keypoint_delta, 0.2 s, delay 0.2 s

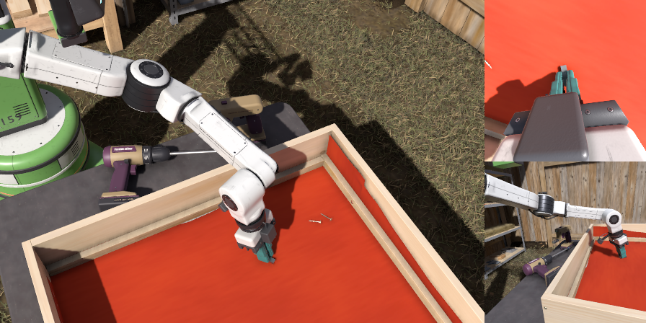R 98 1142 576, 30 94 -17, -50 0 -86, 10. Camera 1178, 3 80 60, 100 -4 0

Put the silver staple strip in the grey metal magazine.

R497479505498501497503501505
